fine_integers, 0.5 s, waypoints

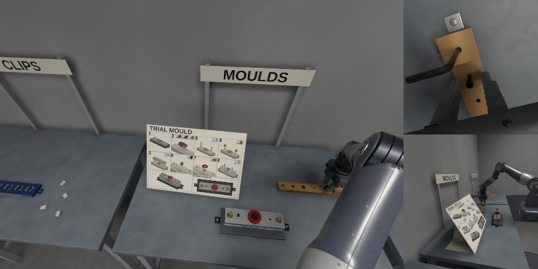R 591 -260 50, 0 1 -100, -99 -14 0, 32. Base. Camera 22 172 796, 70 17 -69, 24 -97 0
59066,-25979,5040,-23656,20596,67,3158,0,0,0

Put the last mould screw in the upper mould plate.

59086,-25953,5061,-23698,20632,-27,0,-13,1,-1
